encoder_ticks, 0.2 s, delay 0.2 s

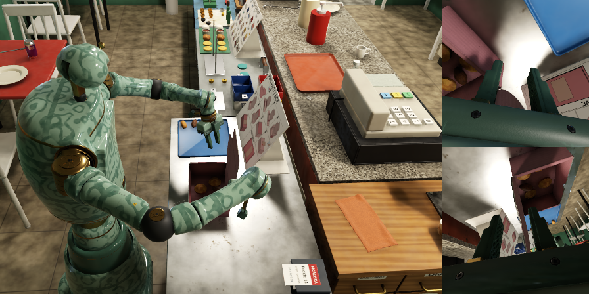R joints 94 43 -82 71 149 -99 -28, 566 -205 1063, -7 57 -82, -99 4 11, 35. L joints 58 40 -51 103 99 -114 37, 513 200 938, 18 -15 -97, 75 66 4, 35. Torso joints 340. Base. Camera 384 -1093 2045, 9 75 -66, 99 -10 3
3116,2533,1117,2852,3743,924,1725,35,2704,2502,1470,3217,3170,755,2464,35,340,0,0,2048

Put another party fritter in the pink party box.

3116,2533,1117,2853,3743,924,1726,35,2650,2637,1536,3217,3253,748,2141,35,340,0,0,2048
